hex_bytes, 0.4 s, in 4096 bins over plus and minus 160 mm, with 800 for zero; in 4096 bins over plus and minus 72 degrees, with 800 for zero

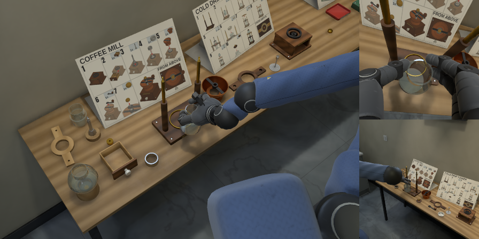R 36 1118 874, -40 66 64, 75 -17 64, 33, tips 0 -29 176, 15 22 176, -15 32 178. Base. Camera 2059, 0 81 59, 100 0 0

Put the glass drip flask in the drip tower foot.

7F8815817800800800E058008008008008008008008008007FF8007FF
